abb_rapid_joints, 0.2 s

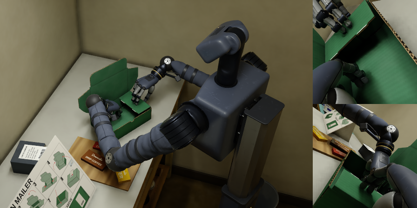R joints 23 23 -20 87 88 -74 -68, 506 -86 78, 5 46 -89, 10 88 46, 49, tips 15 15 124, 24 78 125, 6 79 125, -10 40 66, -21 39 60. L joints 38 16 -38 74 64 -72 -66, 563 52 18, 15 -2 -99, 0 100 -2, 60, tips 14 -8 124, 23 -83 125, 6 -83 126, -9 -41 64, -22 -39 58. Torso joints 779. Base. Camera -499 1075 1486, 45 -58 -68, -76 -64 4
T_ROB_R: MoveAbsJ [22.9,23.4,-19.7,87.2,88.2,-74.4,-68.3], vmax, fine, tool0;
T_ROB_R: g_MoveTo 48.6;
T_ROB_R: Set_thumb [14.5,15.1,124.1];
T_ROB_R: Set_index [23.7,78.3,125.2];
T_ROB_R: Set_middle [6.2,79.1,125.0];
T_ROB_R: Set_ring [-9.8,40.4,66.3];
T_ROB_R: Set_little [-21.0,39.0,59.5];
T_ROB_L: MoveAbsJ [37.7,16.3,-38.0,74.3,64.0,-72.2,-66.1], vmax, fine, tool0;
T_ROB_L: g_MoveTo 59.7;
T_ROB_L: Set_thumb [13.8,-8.3,124.2];
T_ROB_L: Set_index [23.1,-82.6,125.1];
T_ROB_L: Set_middle [6.2,-83.4,125.6];
T_ROB_L: Set_ring [-9.5,-40.8,64.0];
T_ROB_L: Set_little [-21.6,-38.9,58.0];
Set_torso [779.3];
Set_base [0.0,0.0,0.0];

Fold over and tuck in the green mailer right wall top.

T_ROB_R: MoveAbsJ [30.0,23.8,-29.7,90.0,73.6,-76.8,-54.7], vmax, fine, tool0;
T_ROB_R: g_MoveTo 45.4;
T_ROB_R: Set_thumb [14.5,18.1,124.1];
T_ROB_R: Set_index [23.7,75.3,125.2];
T_ROB_R: Set_middle [6.0,78.6,125.2];
T_ROB_R: Set_ring [-9.9,40.5,65.6];
T_ROB_R: Set_little [-20.7,38.9,59.5];
T_ROB_L: MoveAbsJ [37.4,15.8,-38.3,71.9,64.0,-71.5,-67.8], vmax, fine, tool0;
T_ROB_L: g_MoveTo 56.7;
T_ROB_L: Set_thumb [14.8,-11.9,124.4];
T_ROB_L: Set_index [24.1,-83.5,125.7];
T_ROB_L: Set_middle [6.2,-83.6,125.7];
T_ROB_L: Set_ring [-9.5,-40.9,64.1];
T_ROB_L: Set_little [-21.4,-38.9,58.1];
Set_torso [778.3];
